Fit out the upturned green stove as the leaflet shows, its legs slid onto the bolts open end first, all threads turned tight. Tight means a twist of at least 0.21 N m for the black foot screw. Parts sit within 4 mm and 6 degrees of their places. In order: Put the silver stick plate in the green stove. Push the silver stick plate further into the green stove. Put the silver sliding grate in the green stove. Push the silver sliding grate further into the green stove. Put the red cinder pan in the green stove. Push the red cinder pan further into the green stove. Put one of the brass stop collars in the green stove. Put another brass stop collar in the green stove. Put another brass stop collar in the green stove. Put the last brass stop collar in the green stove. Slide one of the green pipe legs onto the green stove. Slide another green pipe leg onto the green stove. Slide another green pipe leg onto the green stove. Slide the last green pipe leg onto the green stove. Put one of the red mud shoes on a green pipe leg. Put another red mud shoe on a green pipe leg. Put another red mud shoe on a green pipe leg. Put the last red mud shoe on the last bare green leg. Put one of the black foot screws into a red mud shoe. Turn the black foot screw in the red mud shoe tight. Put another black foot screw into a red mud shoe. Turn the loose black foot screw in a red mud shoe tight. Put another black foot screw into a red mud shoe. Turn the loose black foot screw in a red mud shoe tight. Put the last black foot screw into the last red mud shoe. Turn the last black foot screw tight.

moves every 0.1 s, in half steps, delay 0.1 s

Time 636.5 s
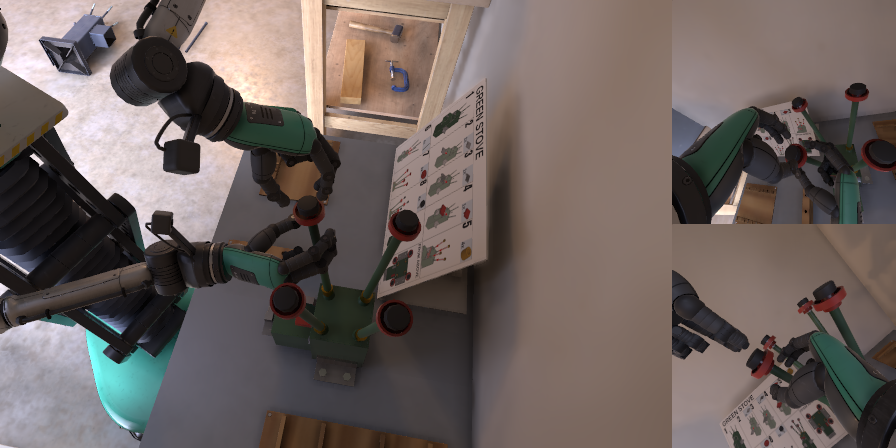C561 R496639322577502564563481425040t515520624i524574625m506575625r490540566l478539560e366630281 L493613326516597485404512473038t515480624i524427626m506426625r490460566l478461560e475552409

R430506490 L496408500i500498500m500499500
R418514514 L498442500
R415516538
R423516544
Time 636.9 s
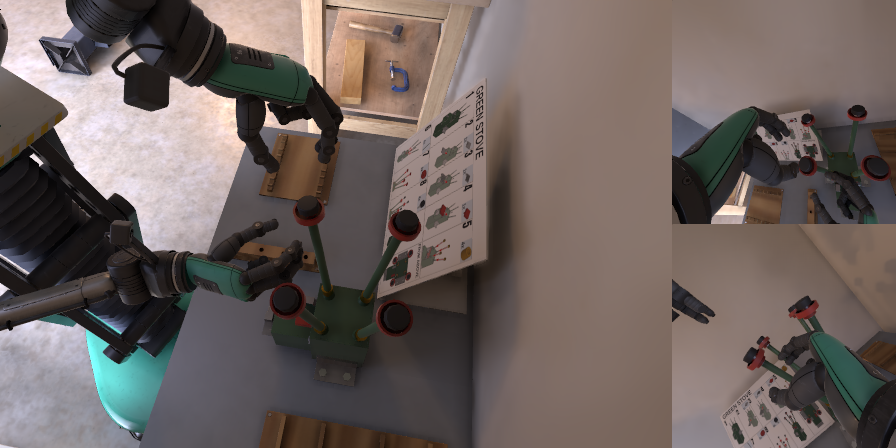C561 R478642324577502564563482425044t515517624i524576625m506576625r490540566l478539560e350633280 L492598326516597485404512473043t515482624i524424626m506424625r490460566l478461560e474547411

R439514536e460500497
R467508521 L500500500
hold
R500500500
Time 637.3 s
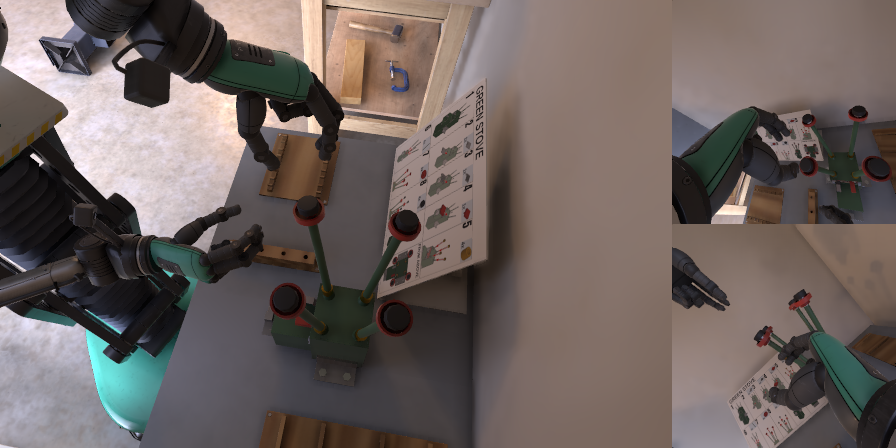C561 R470644329577502564563481425044t515517624i524576625m506576625r490540566l478539560e344633280 L492598327516598485404512473043t515482624i524424626m506424625r490460566l478461560e474547411

hold
hold
hold
hold
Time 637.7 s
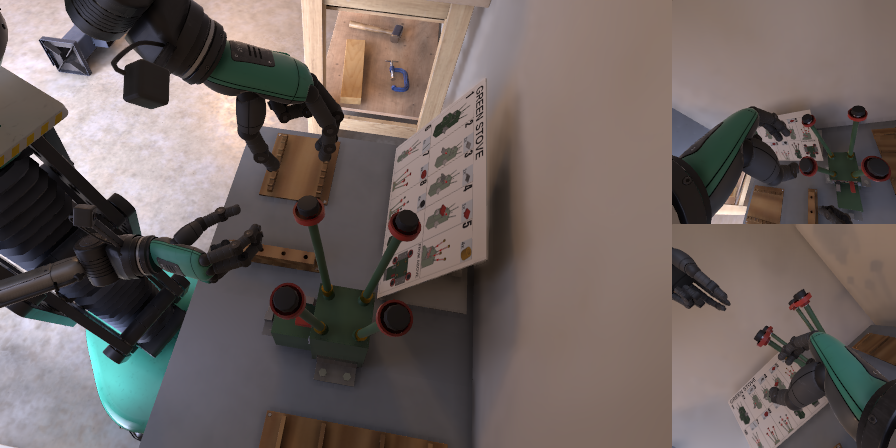C561 R470644328577502564563481425044t515517624i524576625m506576625r490540566l478539560e345633280 L492598326516598485404512473043t515482624i524424626m506424625r490460566l478461560e474547411

hold
hold
hold
hold
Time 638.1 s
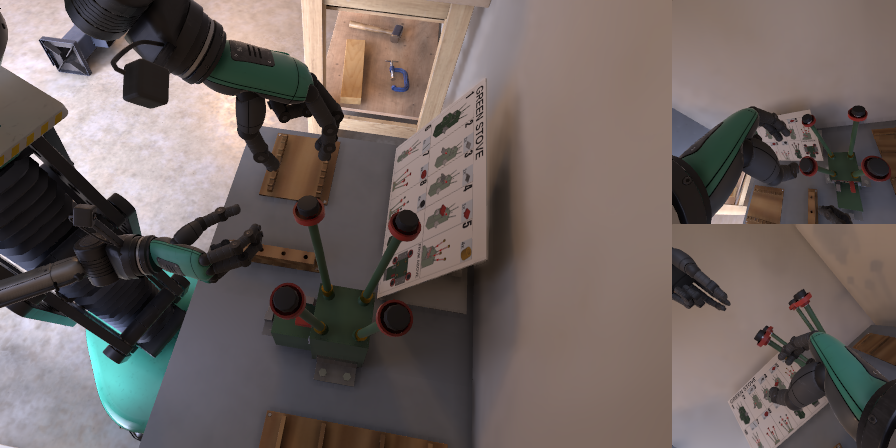C561 R470644328577502564563481425044t515517624i524576625m506576625r490540566l478539560e345632280 L492598326516598485404512473043t515482624i524424626m506424625r490460566l478461560e474547411

hold
